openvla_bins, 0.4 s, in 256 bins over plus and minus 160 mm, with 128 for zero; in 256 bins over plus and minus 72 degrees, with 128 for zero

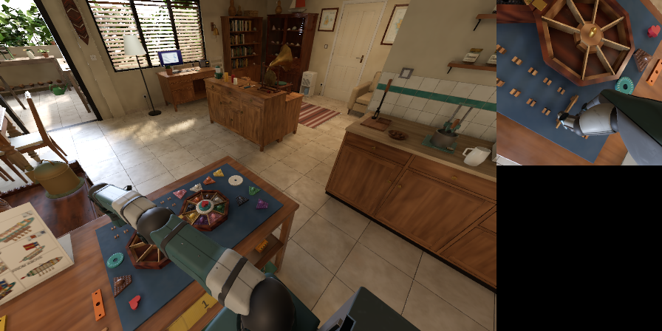R -596 242 868, -46 17 87, 32 95 -2, 0, tips 51 46 117, 21 45 119, 5 40 64. Base. Camera 1650, 0 -79 -61

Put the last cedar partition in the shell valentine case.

129 131 131 128 128 128 0 128 126 128 128 128 128 128 128 128 128 128 128
